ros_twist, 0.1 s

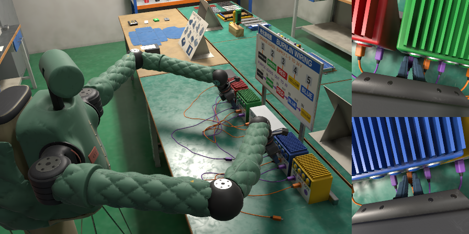R 893 104 50, 40 9 -91, 22 -98 0, 13. L 786 587 50, 40 9 -91, 22 -98 0, 13. Camera 517 -1076 1024, -3 85 -52, 100 -1 -7

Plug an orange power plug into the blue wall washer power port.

right_twist: {linear: {x: 0.014, y: 0.007, z: 0.000}, angular: {x: 0.00, y: 0.00, z: 0.00}}
right_gripper: {position: 0.000}
left_twist: {linear: {x: 0.005, y: 0.010, z: 0.001}, angular: {x: 0.00, y: 0.00, z: 0.00}}
left_gripper: {position: 0.000}
